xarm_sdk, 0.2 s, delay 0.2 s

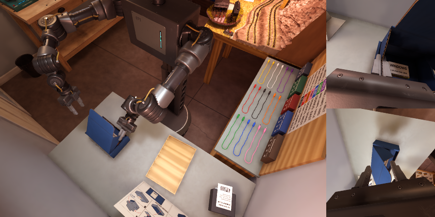R 621 -143 268, 13 27 -95, -88 -40 -24, 55. L 585 103 122, 84 3 -54, 5 -100 3, 2. Base. Camera 663 536 1088, -36 -32 -88, -63 78 -3
right.set_servo_cartesian([620.9, -142.7, 267.8, -166.2, 10.6, -62.9])
right.set_gripper_position(421)
left.set_servo_cartesian([585.3, 103.2, 121.7, 177.2, -57.0, 5.1])
left.set_gripper_position(18)
base.move(0.0, 0.0, 0.0)

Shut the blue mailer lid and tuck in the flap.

right.set_servo_cartesian([644.9, -92.5, 277.2, -175.0, 26.1, -85.0])
right.set_gripper_position(491)
left.set_servo_cartesian([586.0, 103.3, 120.5, 177.1, -56.7, 5.2])
left.set_gripper_position(0)
